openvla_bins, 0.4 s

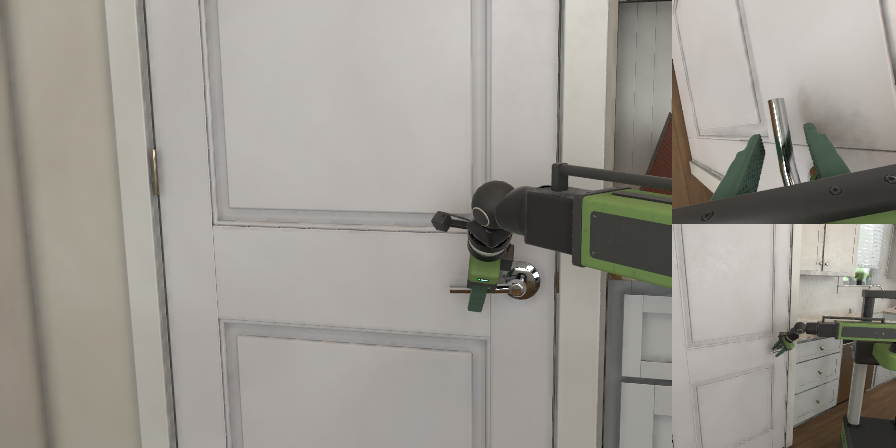R 245 118 1552, 2 57 82, 17 -81 56, 46. Camera 1305, -3 -98 -20

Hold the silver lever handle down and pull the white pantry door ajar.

128 128 128 127 128 128 14
